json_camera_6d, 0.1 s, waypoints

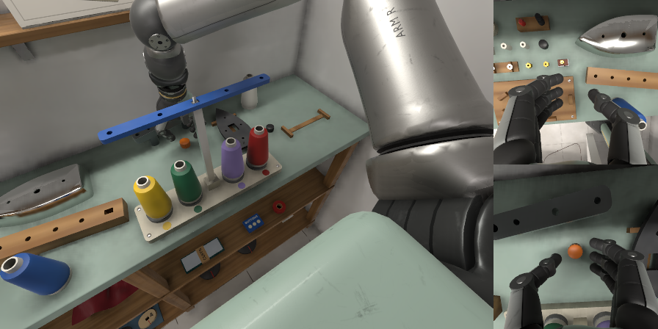R -181 -91 621, -12 47 88, 84 -43 34, 44, tips 0 -32 145, 23 30 147, 0 30 146, -23 30 146. L -541 129 317, -12 39 91, 91 -32 26, 39, tips 0 29 145, 23 -28 146, 0 -28 146, -23 -28 147. Base. Camera 482, 0 -63 -78
{"right": {"position": [-0.181, -0.091, 0.621], "rotation": [-0.532, -0.774, 0.343, 0.839, -0.425, 0.341], "gripper": 0.044, "thumb": [0.000, -0.032, 0.145], "index": [0.023, 0.030, 0.147], "middle": [0.000, 0.030, 0.146], "ring": [-0.023, 0.030, 0.146]}, "left": {"position": [-0.541, 0.129, 0.317], "rotation": [-0.396, -0.863, 0.313, 0.910, -0.322, 0.261], "gripper": 0.039, "thumb": [0.000, 0.029, 0.145], "index": [0.023, -0.028, 0.146], "middle": [0.000, -0.028, 0.146], "ring": [-0.023, -0.028, 0.147]}, "base": [0.000, 0.000, 0.000]}

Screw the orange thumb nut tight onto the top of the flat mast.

{"right": {"position": [-0.181, -0.083, 0.630], "rotation": [-0.536, -0.755, 0.377, 0.838, -0.423, 0.343], "gripper": 0.042, "thumb": [0.000, -0.030, 0.145], "index": [0.023, 0.028, 0.147], "middle": [0.000, 0.029, 0.146], "ring": [-0.023, 0.029, 0.146]}, "left": {"position": [-0.541, 0.129, 0.316], "rotation": [-0.395, -0.865, 0.311, 0.910, -0.321, 0.262], "gripper": 0.040, "thumb": [0.000, 0.029, 0.145], "index": [0.023, -0.028, 0.146], "middle": [0.000, -0.028, 0.146], "ring": [-0.023, -0.027, 0.147]}, "base": [0.000, -0.001, 0.000]}
